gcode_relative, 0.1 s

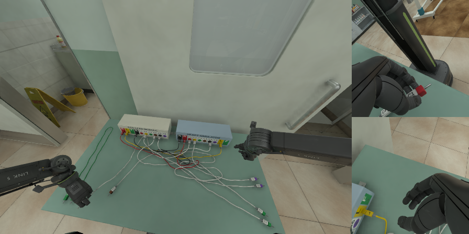R 432 -309 172, 48 35 -80, -22 -84 -50, 19, tips 13 23 104, 20 55 106, 5 55 105, -8 34 55, -18 33 50. L 231 408 67, -12 9 -99, 57 82 0, 8, tips 13 -29 104, 19 -50 105, 5 -49 105, -9 -34 48, -18 -34 44. Base. Camera 133 1 697, 70 0 -71, 1 -100 0

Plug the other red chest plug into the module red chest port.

T2 G91 G1 X6.3 Y-3.3 Z0.4 A-0.5 B-0.4 C-4.1 S0.0
